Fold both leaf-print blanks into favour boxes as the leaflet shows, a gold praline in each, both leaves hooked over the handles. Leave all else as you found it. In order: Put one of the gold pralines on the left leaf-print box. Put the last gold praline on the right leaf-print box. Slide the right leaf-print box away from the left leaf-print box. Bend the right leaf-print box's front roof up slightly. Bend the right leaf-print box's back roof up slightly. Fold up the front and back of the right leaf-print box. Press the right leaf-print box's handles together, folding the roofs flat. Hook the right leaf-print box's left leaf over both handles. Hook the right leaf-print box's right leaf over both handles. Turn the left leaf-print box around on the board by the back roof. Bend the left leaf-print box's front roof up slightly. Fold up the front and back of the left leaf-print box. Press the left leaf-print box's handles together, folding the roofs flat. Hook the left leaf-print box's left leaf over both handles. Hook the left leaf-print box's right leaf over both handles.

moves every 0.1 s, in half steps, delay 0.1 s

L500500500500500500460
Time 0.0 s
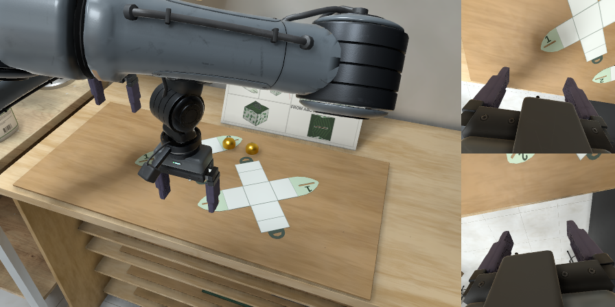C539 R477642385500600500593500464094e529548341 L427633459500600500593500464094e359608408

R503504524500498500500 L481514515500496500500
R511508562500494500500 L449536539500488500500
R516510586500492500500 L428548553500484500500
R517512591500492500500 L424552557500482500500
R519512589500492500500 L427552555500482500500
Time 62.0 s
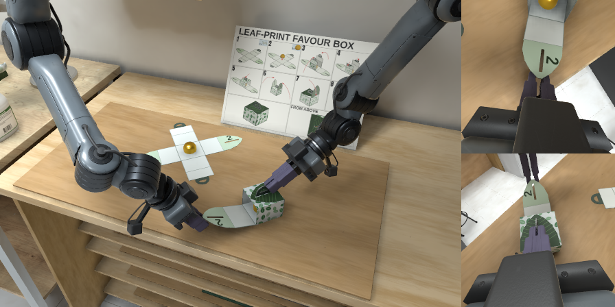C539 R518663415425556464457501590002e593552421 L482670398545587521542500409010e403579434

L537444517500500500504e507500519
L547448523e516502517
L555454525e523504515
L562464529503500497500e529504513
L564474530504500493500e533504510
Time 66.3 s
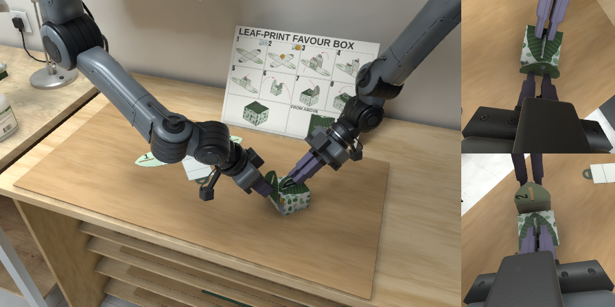C539 R537663423432569473457493590010e600544418 L517663414552582524542500409014e420581438

R565504532511500478500e520478489 L502506501
R540502518506500487500e511492485
Re502500494
L498500501
hold
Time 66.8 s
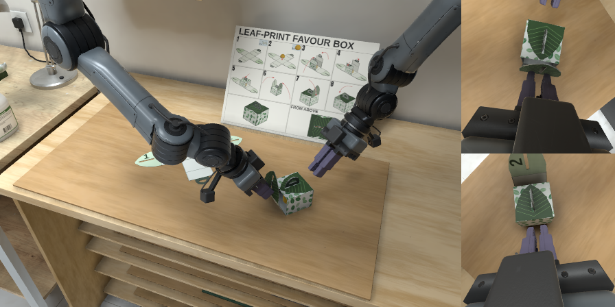C539 R547664428442578477456493589010e604539417 L518664414552582524542500409014e420580437

hold
hold
R501500498
hold
R499500498
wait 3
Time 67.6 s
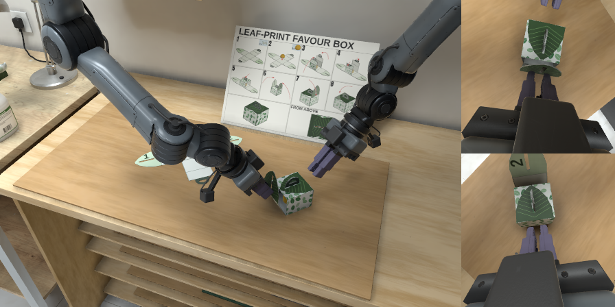C539 R547664428442578477456493589010e604539417 L518664414552582524542500409014e420581437

R491498495493500508504 L501492498
R482498490486500519500 L499484498
R478498489482500524500 L496480499
R478498489482502524500 L498480499e498500512
R479496487483502522500 L498482499
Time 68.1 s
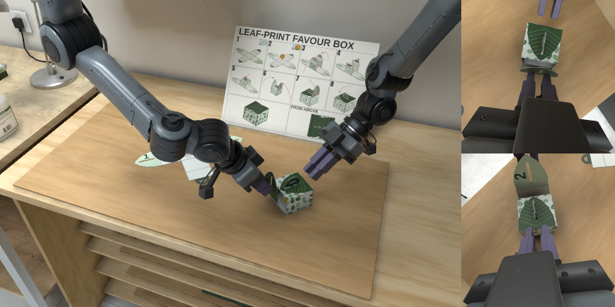C539 R543663426430564469457497590014e599544421 L517660413552582524542500409014e419581439

R475496486483500522500 L498482499
R471498487489500515500 L497482497
R469500486496500507496 L499482498
R480504490
R492508498499500502500
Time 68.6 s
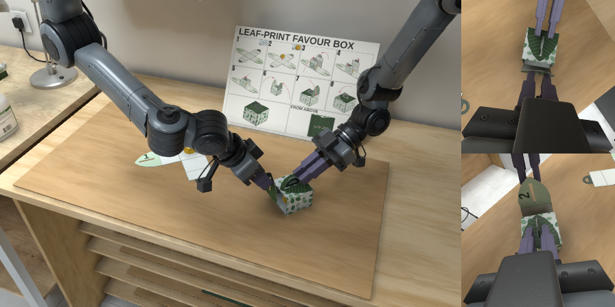C539 R536663422423553464458500591014e594549423 L517656413552582524542499409014e419580440

hold
R502504501501500498490
R502504499501500498500
L506498502
L529498513
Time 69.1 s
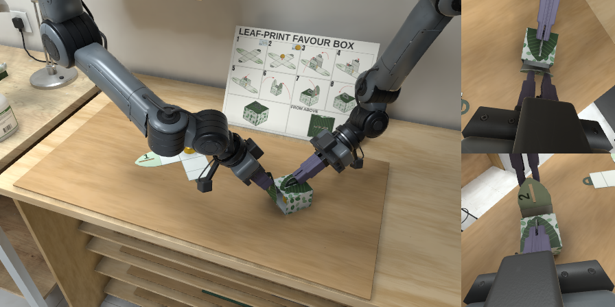C539 R536663422423552464458500591002e593550423 L517656413552582524542500409014e419580440

L557500526
R502502499 L565504532
L558510528
L538510518
L520506510
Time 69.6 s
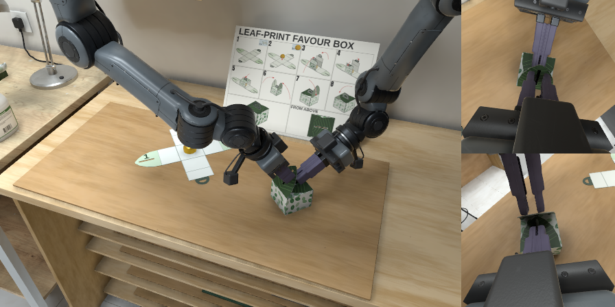C539 R536663422423552464458499591002e593550423 L532657420552582524542500409014e428580439

L507504504
hold
L502500501
hold
hold
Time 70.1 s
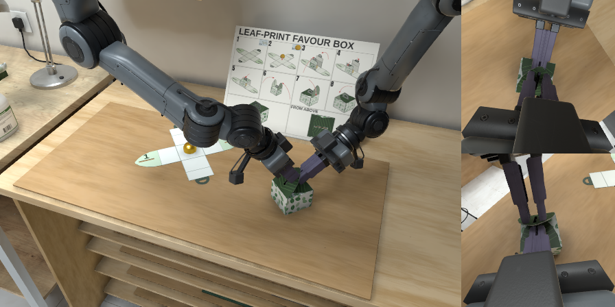C539 R536663422423552464458499591002e593550423 L533658421552582524542500409014e429580438

hold
R501504498504500501500 L502502501500502500500
R501504498510500503500
L502502501
R502504499504500501500
hold
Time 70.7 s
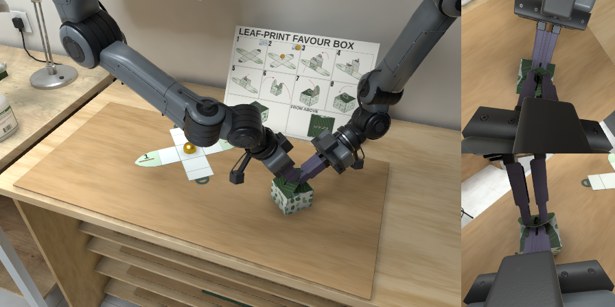C539 R536663422422552466458496591002e594550422 L533658421552582524541500409014e429580439

hold
R501504498504500499500 L502504501
L506506502
L506506502
L503504503
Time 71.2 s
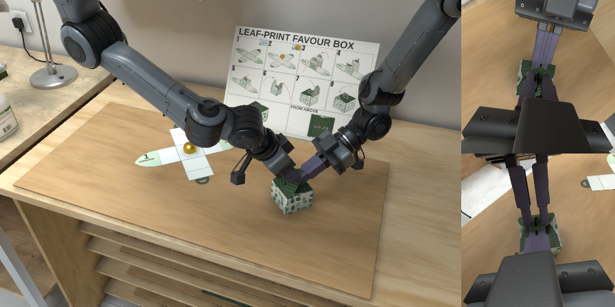C539 R536663422421552467458494591002e594550421 L534659421552582524541500409014e430580438

R502504501504498499500
L502502501
hold
hold
R500504500502500499510
R500504500502500499508
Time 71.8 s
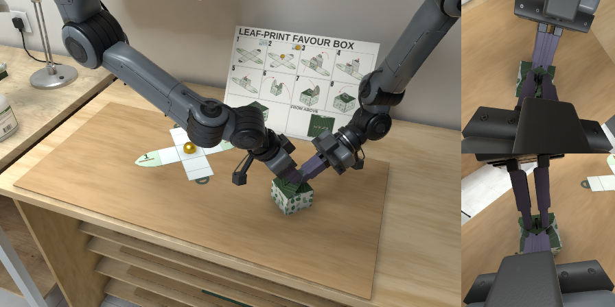C539 R536663422421552467458493590002e594550421 L535659421552582524542500409014e430580438

hold
hold
hold
hold
R502502499
R506500500
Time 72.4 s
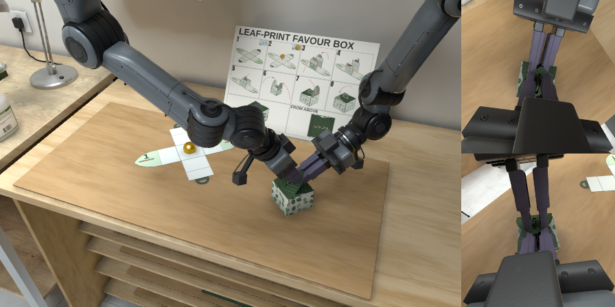C539 R536663422421552468458492590011e595550421 L535659421552582524541500409014e430580438

R514498502
R524496509 L501504502
R529498515 L503506503e507498506
R531500516 L503506503
R526500512501500498500 L502504501
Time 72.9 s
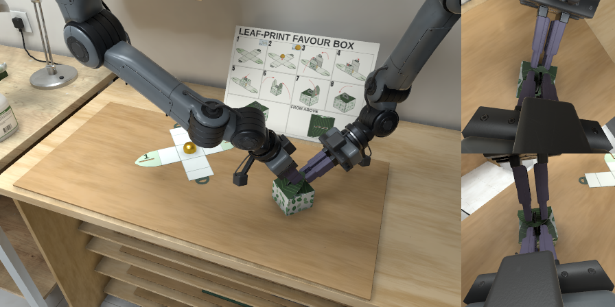C539 R542663425421553468458492590010e595549422 L535660422552582524541500409014e431580439

L501502498
hold
hold
R500500500
R513500506501500496500 L502504499
R537502517505500489500 L504508499
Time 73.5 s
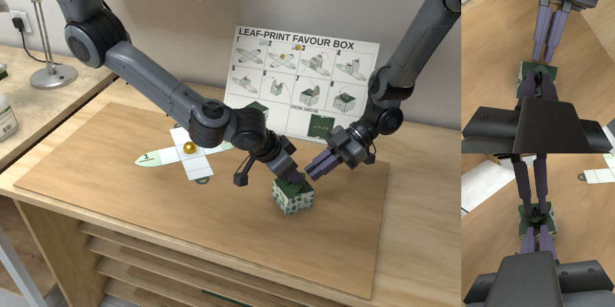C539 R544663426422554468458493590010e596548422 L535661422552582524541500409014e432580438

R553502524508500481500 L509512498500502500500
R559502526508500480500 L506512500
R555502525508500481500 L502510501
R549502523507500483500 L499508502
R537502515506500487500
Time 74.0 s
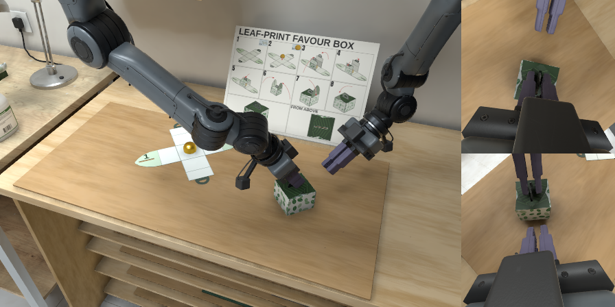C539 R558663432432568472457493590010e601541422 L537663421553582523541500409014e433579437

R517502507 L500504500
R501500502
hold
hold
hold
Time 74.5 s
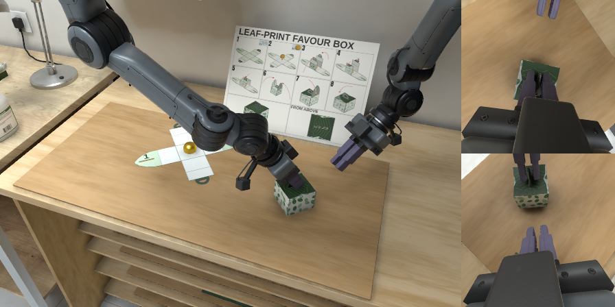C539 R562663434435571474456493590010e601540422 L537664421553582523541500409014e434579437

R502500499501500498540 L496500499500500500540
R510492501504502487540 L483474493499502502540
R519482506508504473540 L469448484498504506540
R525476508509504469540 L454452478493504515540
R527476508510504467540e533452472 L440470471491502522540
R525476506510504467540e528456475 L431482471490500526540
